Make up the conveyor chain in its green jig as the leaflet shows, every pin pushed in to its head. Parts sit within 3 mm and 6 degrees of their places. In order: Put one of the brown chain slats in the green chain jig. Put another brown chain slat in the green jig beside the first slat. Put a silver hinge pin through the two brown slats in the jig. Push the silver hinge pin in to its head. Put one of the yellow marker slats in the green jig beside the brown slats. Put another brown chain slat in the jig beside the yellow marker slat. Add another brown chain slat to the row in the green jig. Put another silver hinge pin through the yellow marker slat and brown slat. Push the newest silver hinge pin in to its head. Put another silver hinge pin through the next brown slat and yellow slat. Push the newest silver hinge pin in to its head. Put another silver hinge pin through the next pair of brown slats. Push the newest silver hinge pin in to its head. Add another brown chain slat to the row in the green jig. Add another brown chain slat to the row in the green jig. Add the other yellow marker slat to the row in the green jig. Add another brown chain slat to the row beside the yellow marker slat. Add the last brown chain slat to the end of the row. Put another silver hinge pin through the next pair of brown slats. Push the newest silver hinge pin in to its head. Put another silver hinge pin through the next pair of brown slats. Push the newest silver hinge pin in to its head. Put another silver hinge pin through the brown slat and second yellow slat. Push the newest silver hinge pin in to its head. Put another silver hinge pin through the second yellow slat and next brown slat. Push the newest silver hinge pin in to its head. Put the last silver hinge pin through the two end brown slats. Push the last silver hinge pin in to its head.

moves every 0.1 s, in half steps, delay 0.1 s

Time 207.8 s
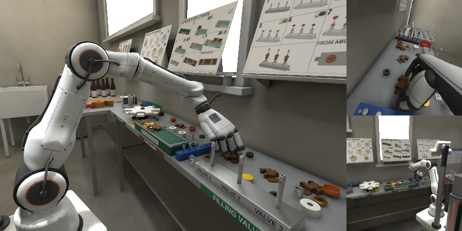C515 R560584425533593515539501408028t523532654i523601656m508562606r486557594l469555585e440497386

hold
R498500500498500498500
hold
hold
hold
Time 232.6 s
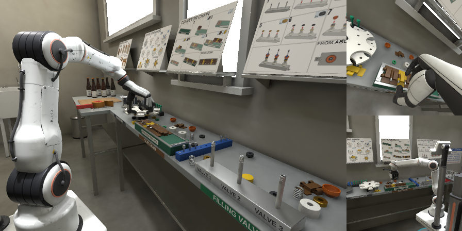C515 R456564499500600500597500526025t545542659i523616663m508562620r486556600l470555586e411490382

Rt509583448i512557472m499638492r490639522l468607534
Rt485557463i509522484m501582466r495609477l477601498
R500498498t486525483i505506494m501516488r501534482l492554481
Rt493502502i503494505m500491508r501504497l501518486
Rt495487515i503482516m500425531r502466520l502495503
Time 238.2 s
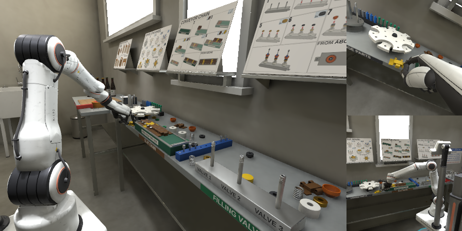C515 R422588518491598519587498549000t547611634i541656672m508557591r486553584l469553578e407492387

hold
R500486498
R500468498498502502500
R503446504500508502500i500499500
R505434507503516504500i501504499
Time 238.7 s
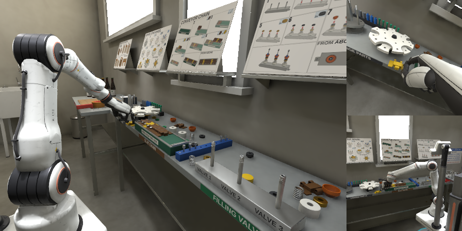C515 R422584518490598519588499548000t547611634i540651674m508557591r486553584l469553578e408491386

R509428517507530505500
R512426524511544504500
R513434526511548502500
R512446524511546502500i500501499
R510458523510540500500
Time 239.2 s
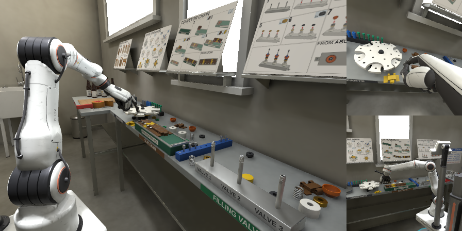C515 R425565524495595530599500516000t547611634i540655673m508557591r486553584l469553578e406493391

R509466519508532501500
R506476511506522499500
R503484508504514499500
R501490504502508500500
hold
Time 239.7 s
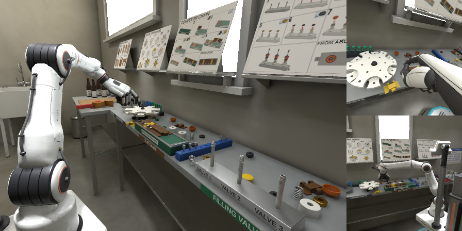C515 R427558528502593535600500492000t547611634i541656672m508557591r486553584l469553578e405496399

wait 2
Rt499498503i499499501
Rt498478522i494498502m500500502r500501500
Rt490435544i488495504m501502507r500501502l500500501
Rt482398540i486493503m501501508r500501504l501501503
Rt482409521i489493502m501503510r500503508l501501504
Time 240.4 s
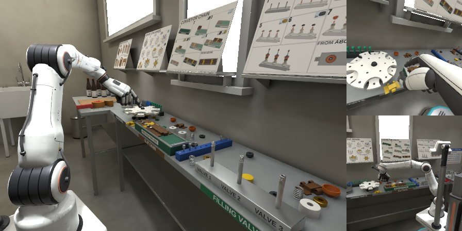C515 R427558528503594535600500492013t542572669i532654675m508558596r486554585l469553578e404496400

Rt484439501i492496501m500502507r500502507
Rt490467494i496503499m500503506l501500502
Rt495483496r500501502l501501502
Rr500501502
Rt500503501i500494502l500501502
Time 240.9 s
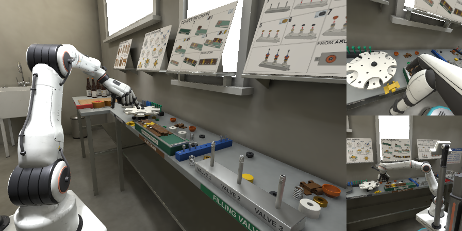C515 R427558528503593535600500492098t522486676i521648676m509561605r486556593l470554583e404496400

Rt500511501i500488502
Rt500511501i500483501
Rt500511500
Rt500510499i500491499
Rt500511500i500489500
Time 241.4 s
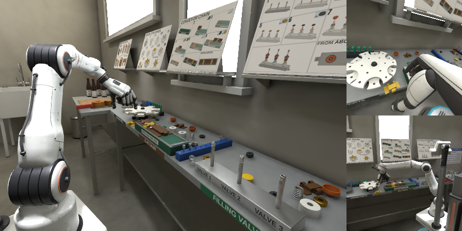C515 R427558528503593535600500492076t522499677i522630678m509562606r486557594l470555584e404496400

Rt500512500i500486500
Rt500513500i500487499
Rt500511500i500487491
Rt500509498i501488483
Rt500509493i502489481
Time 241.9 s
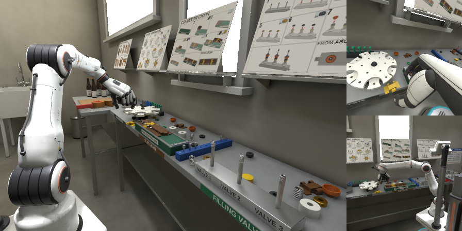C515 R427558528503594535600500492047t522517677i522609672m509562606r486557594l470555584e404496400

Rt500510484i500497491
Rt500508484i500498495
Rt500503491
Rt500503494i500500499
Rt500503500i500498500m500500499r499500498l501501499
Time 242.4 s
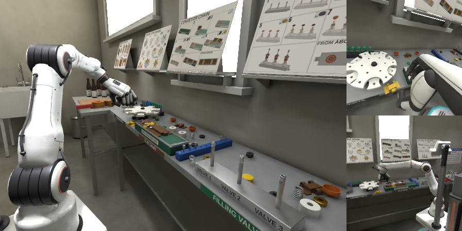C515 R427558528503593535600500492031t522529660i523601657m509562606r486557594l470555584e404496400

Rt501502496i500500499m500501500r499500500l501500500
Rt500501501i500498498m500500499r500500499
Rt500499499i500501500m500500501r500500501l500500501
Rt501500497
Rt501501497
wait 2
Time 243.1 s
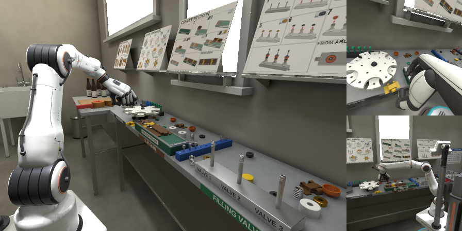C515 R427558528503594535600500492028t523532655i523601657m509562606r486557594l470555585e404496400

R502512502504508499500
R505528507506518499500
R507550517508530499500
R510564523511542496500
R511576527511548496500
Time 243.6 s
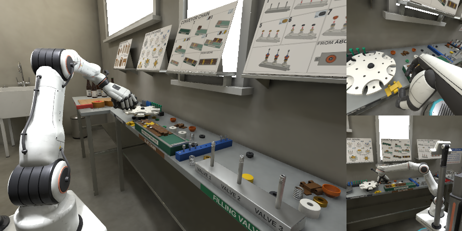C515 R429566531510592539597500475028t523532655i523601657m509562606r486557594l470555585e403499405

R509574527511546496500
R508562523509538494500
R505550519507532495500
R504534513506522497500
R503522508504514497500
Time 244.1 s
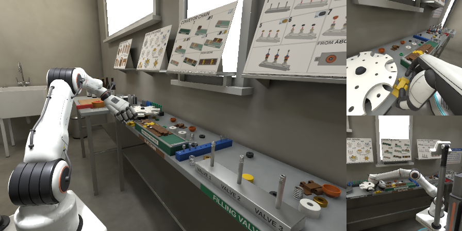C515 R432583538529587540581500442028t523532655i523601657m509562606r486557594l470555585e400514425

R502508502
hold
hold
hold
hold
R500496498
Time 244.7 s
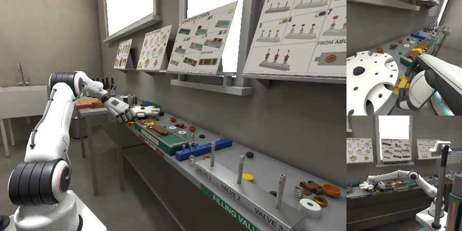C515 R432585538531587539579500439028t523532655i523601657m509562606r486557594l470555585e399518429

hold
hold
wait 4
R501502496502504500500
R501506494
R504510497500502500500
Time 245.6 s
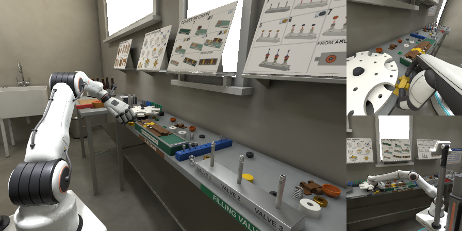C515 R432586538532586539578500437028t523532655i523601657m509562606r486557594l470555585e399518429

R504512501
R507514505
R505512503
R502506502
hold
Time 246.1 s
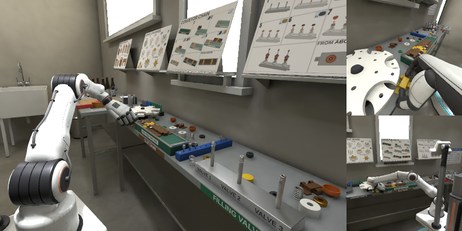C515 R434590539532587539578500437028t523532655i523601657m509562606r486557594l470555585e399519430

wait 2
Rt500504500i500496500
hold
Rt501505500i501496500
Rt501505500i501494500
Rt500501499i500498499m500500499r500500499
Rt500504498i501495498m500500496r500501497l501500497
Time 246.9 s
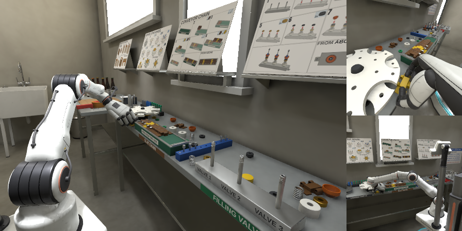C515 R434590539532587539578500437022t524536655i524597657m509562606r486557594l470555585e399520431

Rt500507497i501492496m500499495r500500496
Rt500509497m500500495r500500496l501501496
Rt501509497i501491497m500500495r500500496l501501496
Rm500500495r500500496
Rm500500496r500501496l501501497
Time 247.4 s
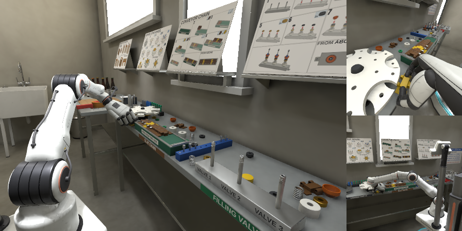C515 R434590539532587539578500437020t523537654i524596656m509562599r486557589l470557580e399520431

Rm500500496r500501496l500501497
Rt501508498m501500496r500501496l500501497
R499490492m501500496r500501496l500501497
R493474485m500501496r500501496l500501497
R490458475500496500500
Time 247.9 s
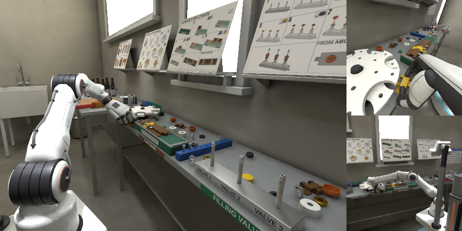C515 R433589539532587539578500437020t524538654i524596656m510562592r486558583l470558575e399519430

R491448463498488500500m500502498r499502498l500501498
R503442449498480500500
R519442438498472502500
R532446431496470503500r500502499
R542452428496468503500
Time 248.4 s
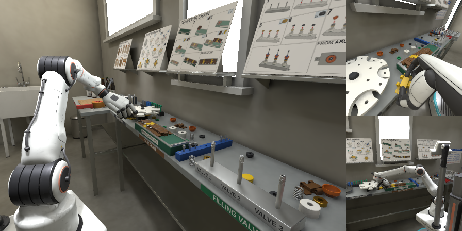C515 R434575527524587543588500452021t524538654i524596656m509564589r486560580l469559572e401504413

R552460426498466502500
R561464422500464502500
R567470419500464502500
R572474416499462504500
R580478415499460504500
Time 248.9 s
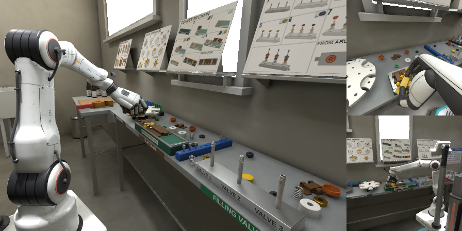C515 R449566507506588548599502484021t524537654i524596656m509564589r486561580l469559572e409490379

R582482414501460504500
R579488419500462502500
R569492431500468502500
R559496441500474502500
R550498448500478500500
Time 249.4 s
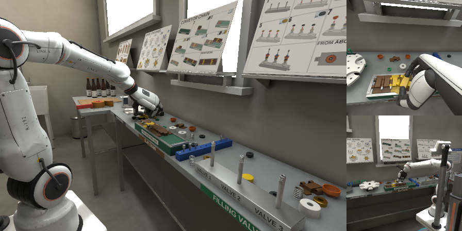C515 R468563486486587547598506519021t524538654i524596656m509564589r486561580l469559572e405489353

R545498453500480500500
R541502458500480500500
R541504458500482500500
R541506458500482502500
R539508458502482502500
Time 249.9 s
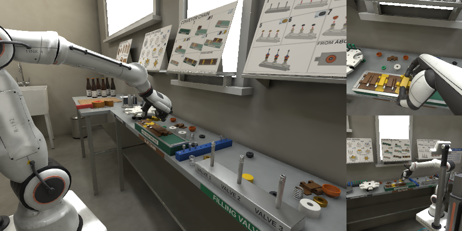C515 R479563474476587543592506537021t524538654i524596656m509564589r486561580l469559572e399490352

R543510456502482500500
R544518451502480500500
R548526449502478502500
R546532451502478502500
R539536458500480502500
